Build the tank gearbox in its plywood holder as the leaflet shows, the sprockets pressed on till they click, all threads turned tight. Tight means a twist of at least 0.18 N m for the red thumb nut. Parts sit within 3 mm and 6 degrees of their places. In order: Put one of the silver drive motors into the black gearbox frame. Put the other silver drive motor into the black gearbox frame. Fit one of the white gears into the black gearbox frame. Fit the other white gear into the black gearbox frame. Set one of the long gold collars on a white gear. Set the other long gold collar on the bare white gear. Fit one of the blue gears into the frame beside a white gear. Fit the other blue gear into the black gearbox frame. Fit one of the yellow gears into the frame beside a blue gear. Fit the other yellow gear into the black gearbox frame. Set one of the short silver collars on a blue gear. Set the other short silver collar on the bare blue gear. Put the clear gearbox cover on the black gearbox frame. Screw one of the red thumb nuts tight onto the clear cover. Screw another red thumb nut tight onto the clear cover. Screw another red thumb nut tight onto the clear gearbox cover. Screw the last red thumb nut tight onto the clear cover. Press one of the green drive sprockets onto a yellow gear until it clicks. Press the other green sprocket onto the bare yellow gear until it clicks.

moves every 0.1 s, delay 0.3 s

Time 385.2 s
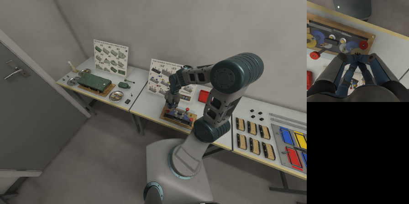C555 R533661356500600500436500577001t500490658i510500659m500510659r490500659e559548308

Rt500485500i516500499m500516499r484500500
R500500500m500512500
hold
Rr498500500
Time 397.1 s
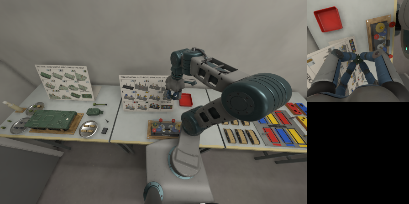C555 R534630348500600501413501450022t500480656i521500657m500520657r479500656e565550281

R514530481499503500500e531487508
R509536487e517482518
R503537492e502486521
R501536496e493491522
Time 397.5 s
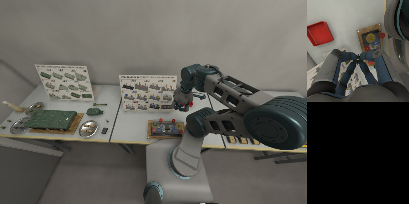C555 R543639335500600500410500456022t500480656i521500657m500520657r479500656e577550276

R500528499e491495518
R500514500
hold
hold
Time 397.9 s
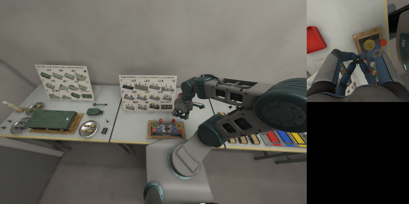C555 R545654332500600499410500457022t500480656i521500657m500520657r479500656e576546284

hold
hold
hold
R500499501
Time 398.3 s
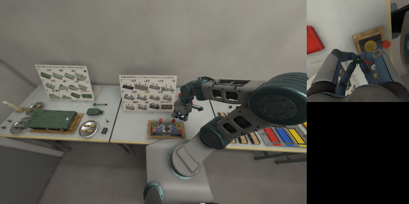C555 R545656332500600500410500457022t500480656i521500657m500520657r479500656e575546285

hold
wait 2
B496500501
B484500501
B470500498
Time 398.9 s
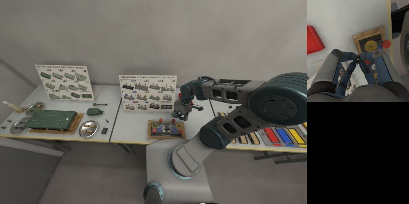C555 R545656332500600500410500457022t500480656i521500657m500520657r479500656e575546285

B465501492
B472501490
Rt500506498i488500494m501488494r509500496 B487501492
hold
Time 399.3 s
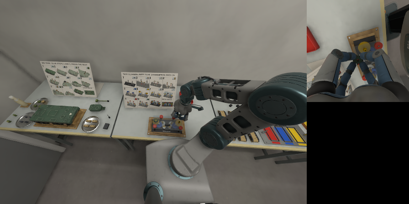C555 R545656333500600500410500457022t500480656i521500657m500520657r479500656e575546286

hold
hold
hold
hold
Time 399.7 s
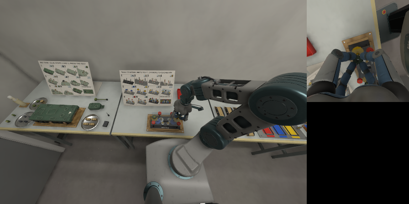C555 R545656332500600500410500457022t500479657i521500657m500520657r479500657e575546284

hold
hold
hold
R499505501 B500500500
